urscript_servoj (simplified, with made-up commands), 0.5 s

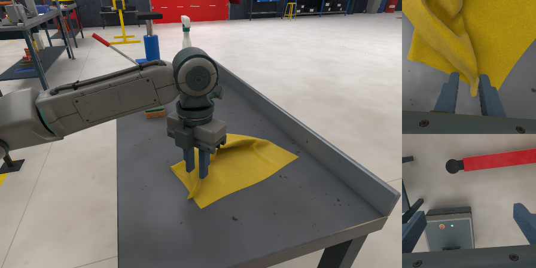R joints 48 0 68 0 -115 0, 724 -239 1084, 0 0 -100, 0 -100 0, 110. L joints 4 33 100 34 -102 42, 473 442 930, 0 0 -100, 60 -80 0, 25. Torso joints 920. Camera 369 53 1260, 24 82 -52, 96 -29 -1
right: servoj([0.8334, -0.0007, 1.1796, -0.0016, -2.0120, 0.0001])
right: rq_move(0)
left: servoj([0.0745, 0.5772, 1.7419, 0.5902, -1.7883, 0.7397])
left: rq_move(198)
set_torso([0.920])

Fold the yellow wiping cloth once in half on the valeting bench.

left: servoj([0.2183, 0.7440, 1.4459, 0.7285, -1.6921, 0.3591])
left: rq_move(197)
